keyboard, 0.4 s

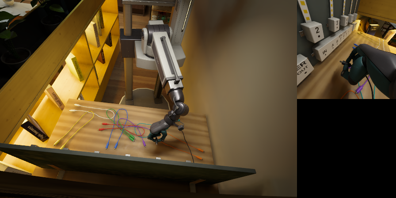R 117 790 281, 2 88 -47, -100 0 -5, 0, tips 18 36 104, 19 58 104, 7 32 73, -8 28 66, -16 31 58. Base. Camera 899, 8 81 58, 100 -9 0

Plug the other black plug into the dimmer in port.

> d44 r24 s30 e2 l2 thumb 1 6 -4 index 1 -4 -3 middle 0 1 -2 ring -1 0 -2
